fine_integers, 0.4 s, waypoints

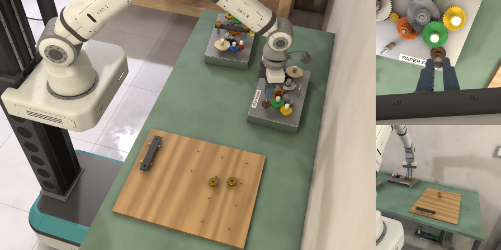R 665 137 960, 1 1 -100, 35 -94 0, 12. Base. Camera 714 -822 1893, -20 62 -76, 95 31 0
66529,13696,96024,-30875,-5561,-106,1190,0,0,0

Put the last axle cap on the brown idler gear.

66478,13726,94364,-30877,-5564,-94,0,-1,0,0
